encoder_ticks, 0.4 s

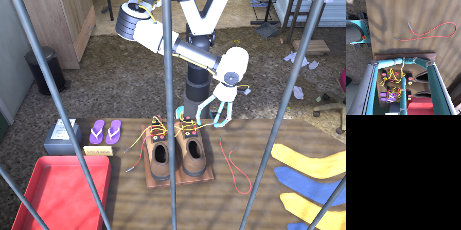R joints 101 21 -112 89 -85 80 -83, 517 -46 942, 2 -17 -99, 85 -52 10, 39, tips 0 -9 199, 7 5 199, -52 30 200. Torso joints 398. Base. Camera 1298 -305 1835, -69 8 -72, 14 99 -2
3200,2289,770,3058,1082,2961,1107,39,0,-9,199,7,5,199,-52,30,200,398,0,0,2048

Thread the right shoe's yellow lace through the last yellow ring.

3210,2243,811,3023,1140,2944,1113,24,0,-4,197,-1,-3,195,-52,31,199,397,0,0,2048
